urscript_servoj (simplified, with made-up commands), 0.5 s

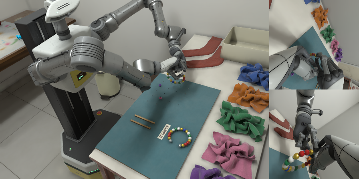R joints 118 33 -127 109 -16 -45 131, 649 136 121, 61 27 -74, 40 71 58, 8, tips 17 33 122, 19 67 124, 7 48 69, -12 46 61. L joints 92 82 -94 125 117 -17 115, 604 138 139, 1 -100 -7, -58 -6 81, 1, tips 17 -38 134, 17 -63 135, 7 -49 68, -11 -47 60. Torso joints 512. Camera 888 -717 786, -41 64 -65, 89 45 -11
right: servoj([2.0649, 0.5822, -2.2162, 1.8982, -0.2787, -0.7784, 2.2828])
right: rq_move(234)
right: set_thumb([0.017, 0.033, 0.122])
right: set_index([0.019, 0.067, 0.124])
right: set_middle([0.007, 0.048, 0.069])
right: set_ring([-0.012, 0.046, 0.061])
left: servoj([1.6061, 1.4395, -1.6379, 2.1872, 2.0368, -0.2959, 2.0063])
left: rq_move(252)
left: set_thumb([0.017, -0.038, 0.134])
left: set_index([0.017, -0.063, 0.135])
left: set_middle([0.007, -0.049, 0.068])
left: set_ring([-0.011, -0.047, 0.060])
set_torso([0.512])

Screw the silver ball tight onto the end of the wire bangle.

right: servoj([1.9779, 0.6756, -2.0467, 1.6913, -0.7437, -0.2088, 2.1577])
right: rq_move(233)
right: set_thumb([0.017, 0.032, 0.122])
right: set_index([0.018, 0.070, 0.123])
right: set_middle([0.007, 0.047, 0.080])
right: set_ring([-0.011, 0.044, 0.071])
left: servoj([1.6032, 1.4407, -1.6368, 2.1883, 2.0379, -0.2948, 2.0027])
left: rq_move(255)
left: set_thumb([0.024, -0.054, 0.129])
left: set_index([0.020, -0.046, 0.128])
